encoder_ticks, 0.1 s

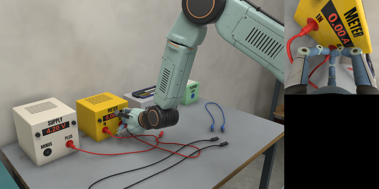R joints -13 46 114 21 -50 56, 618 81 43, 88 -7 -48, 15 -90 41, 5, tips 0 -13 134, 4 2 128, -11 8 134. Torso joints 276. Base. Camera -104 636 514, 69 -62 -36, -67 -74 0
1904,2573,3345,2285,1474,2682,5,0,-13,134,4,2,128,-11,8,134,276,0,0,2048

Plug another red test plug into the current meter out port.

1902,2613,3346,2266,1360,2710,0,0,-2,125,4,2,129,0,-4,123,276,0,0,2048
